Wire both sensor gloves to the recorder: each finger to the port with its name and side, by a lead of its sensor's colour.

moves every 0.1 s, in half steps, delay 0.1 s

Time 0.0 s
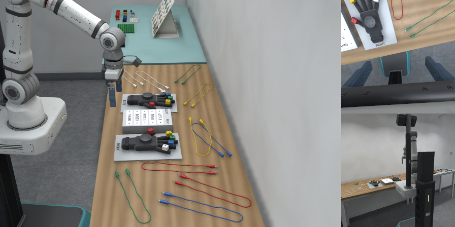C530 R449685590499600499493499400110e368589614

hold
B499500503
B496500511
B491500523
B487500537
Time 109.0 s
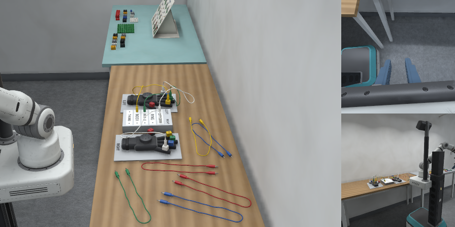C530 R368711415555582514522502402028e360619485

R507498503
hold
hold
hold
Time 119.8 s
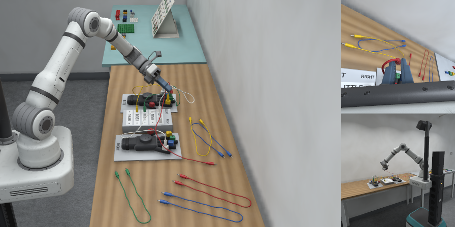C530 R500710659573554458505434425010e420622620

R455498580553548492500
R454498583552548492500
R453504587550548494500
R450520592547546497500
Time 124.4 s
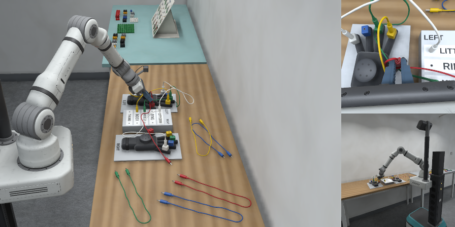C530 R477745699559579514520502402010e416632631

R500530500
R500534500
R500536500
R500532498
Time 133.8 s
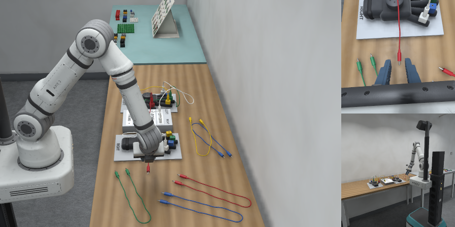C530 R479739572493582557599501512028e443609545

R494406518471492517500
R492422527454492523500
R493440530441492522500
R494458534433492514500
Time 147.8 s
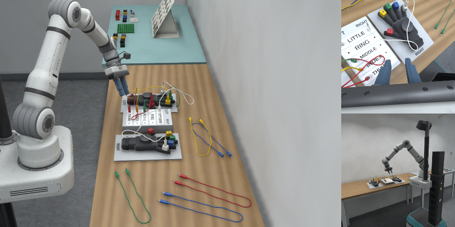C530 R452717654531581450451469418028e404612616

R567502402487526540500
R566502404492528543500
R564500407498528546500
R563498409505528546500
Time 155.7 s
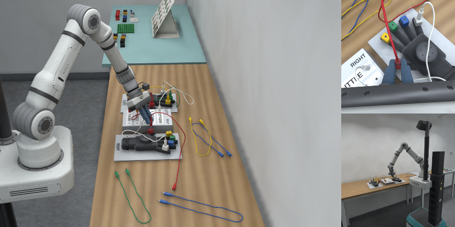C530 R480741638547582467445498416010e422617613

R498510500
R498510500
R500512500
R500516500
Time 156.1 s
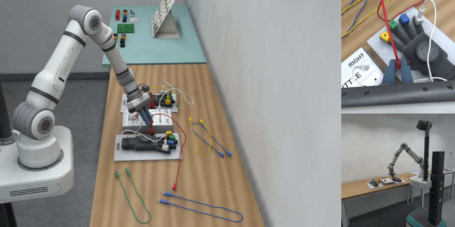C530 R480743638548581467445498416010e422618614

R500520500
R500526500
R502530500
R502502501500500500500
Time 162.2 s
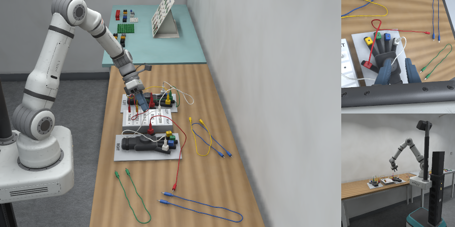C530 R477717622543577453490452413028e413603599

R549500412456468547500
R548498415458468549500
R548498415461470552500
R548498415464470556500
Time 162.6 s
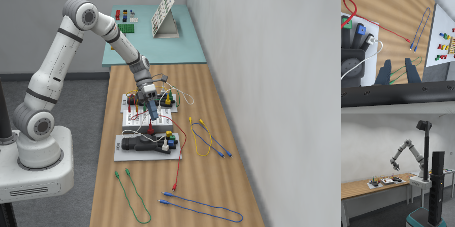C530 R487716603528572437529431434028e423606596

R548500415471472558500
R548500415475474561500
R549504412480476562500
R549514412484478563500
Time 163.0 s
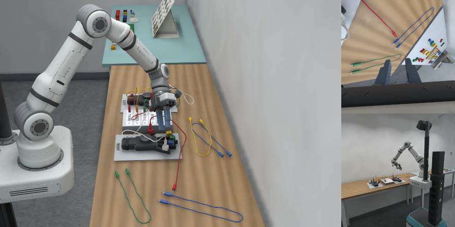C530 R497716585510567427570443457028e434611592

R546532417486480565500
R540552425490482564500
R531578441493482559500
R521596458494484553500
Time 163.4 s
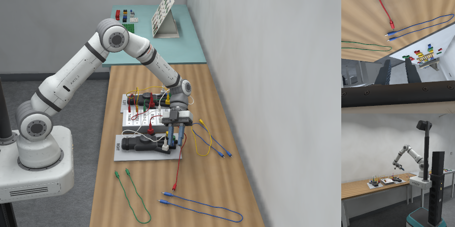C530 R506725567489561422594480471028e450621587

R509600477496488534500
R502592491499494513500
R500570498
R500548502
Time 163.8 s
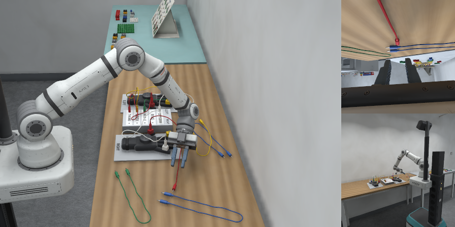C530 R508745563482556419598500478028e463639588

R500526502
hold
hold
hold
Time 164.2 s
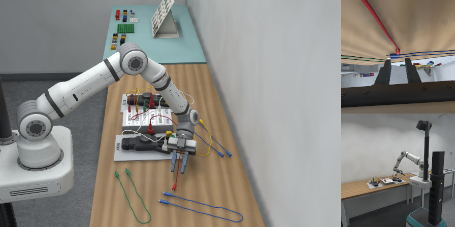C530 R508750563482557419598499478028e466644589

hold
R496510482
R492520465
R491526455
R491526455
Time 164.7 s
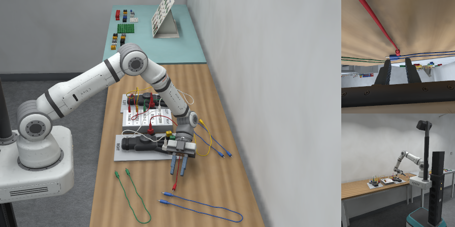C530 R508752559482557420598499478028e466644587

R492526467
R495522481
R498516490
R499510496500502500472
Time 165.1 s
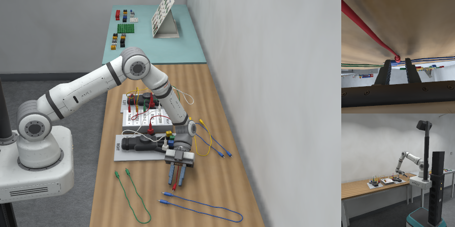C530 R506758552482557420598500478028e469646584

hold
hold
hold
hold
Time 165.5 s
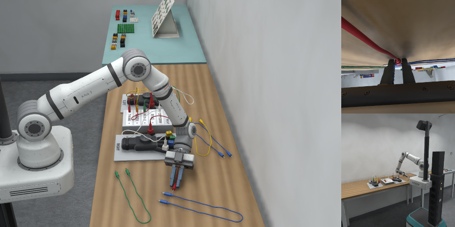C530 R506759552481557420597500477011e469647584

hold
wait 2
R500478500
R500452500
R500420500
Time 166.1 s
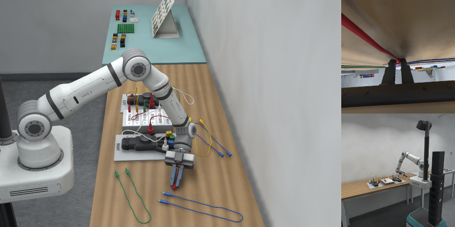C530 R506758552481557420597500477011e469646584

R498398500
R496382509501502494500
R487378522500504484500
R478390544502508465500
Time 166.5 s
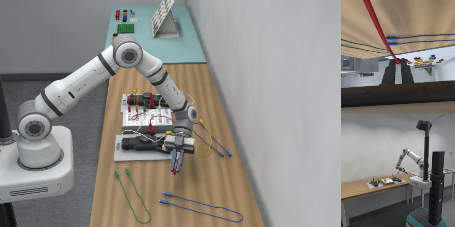C530 R506737553482558420597498477011e460631581

R466410564503514450500
R456436582505516441500
R450460592509518440500
R447478597513520440500
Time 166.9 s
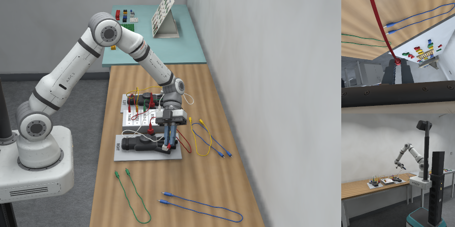C530 R499718566497563422589466469011e443613584

R447488599516522439500
R449492598521524440500
R451492596525528441500
R452492591530530444500
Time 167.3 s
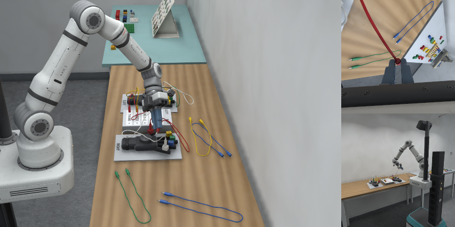C530 R488714587516568428559435452011e428606590

R452494591532530445500
R452494591537532448500
R452492591540532450500
R452492593543534455500
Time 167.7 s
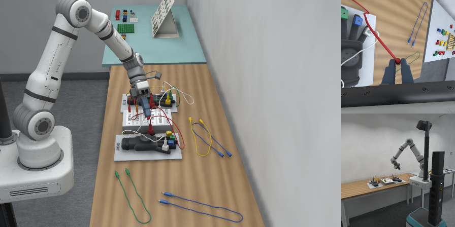C530 R478712607531573439517433428011e417602594

R451492596548534458500
R449494598549534462500
R445496599549534466500
R444512604547534473500
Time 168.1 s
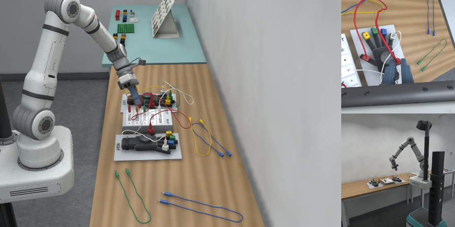C530 R468711628544578456479461410011e407600597

R445536599542534478500
R453574581531534484500
R465602560521530491500
R481606531509518496500
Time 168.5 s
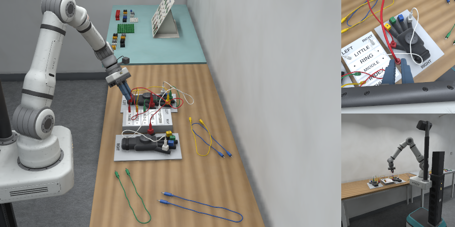C530 R456718648549581468452494412011e403605607

R493592512504506499500
R500568500
R501546498
R500522498
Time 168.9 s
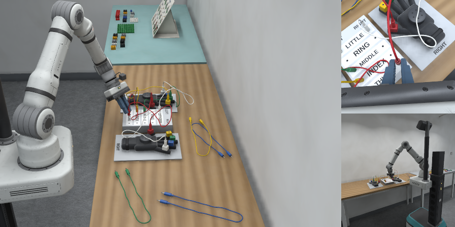C530 R454738653548582468445499416011e406615620

R500506498
hold
hold
hold
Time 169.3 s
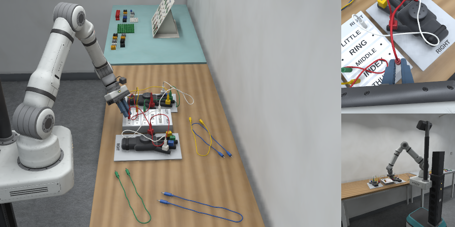C530 R454741653548582468446499416011e407617621

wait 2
R500500500
R498504500
R498508500
R500510500
R500510500
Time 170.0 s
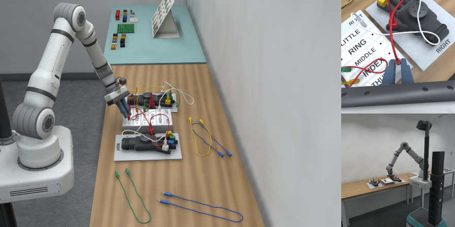C530 R454742653548582468445499416011e407617622

R500510500
R500512500
R500512500
R500510500
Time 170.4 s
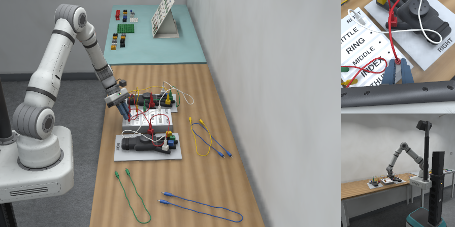C530 R454745653548582468446499416011e407619623

R500510500
R500514500
R500514500
R500516500
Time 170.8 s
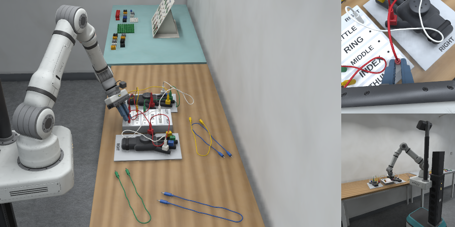C530 R454746653548581468445499416011e408620624

R500518500
R500520500
R500520500
R500524500
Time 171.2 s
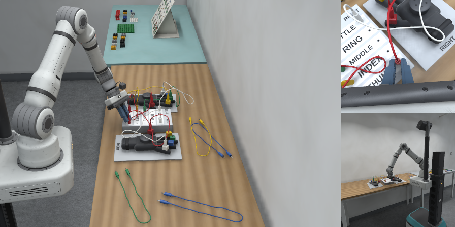C530 R454748653549581467445499416011e408621626

R500502502500500502500
hold
hold
hold
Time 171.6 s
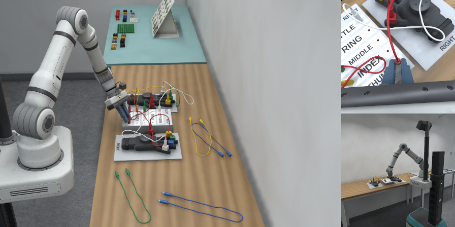C530 R454748653548581467445499416010e408621626

hold
hold
R500498500502500501517
hold
hold
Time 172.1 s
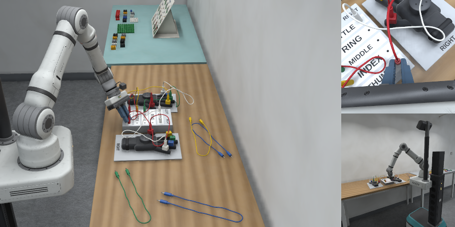C530 R454748653548582468445499416011e408621625

hold
hold
hold
R498498500
R489482507
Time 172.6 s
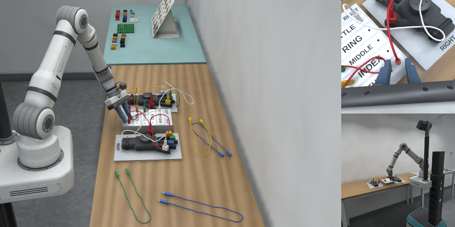C530 R454748653548582468445499416027e408621625

R477460516
R462436523
R452418524500498502500
R449402504500494510500
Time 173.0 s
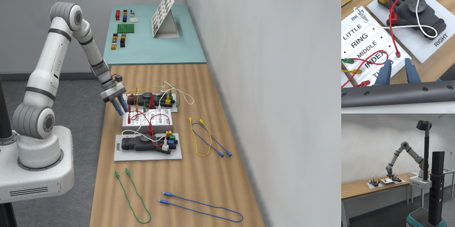C530 R448738657548582468445499416027e404617622

R455398476501492520500
R479424429495498532500
R503458392487506540500
R520484376487512548500
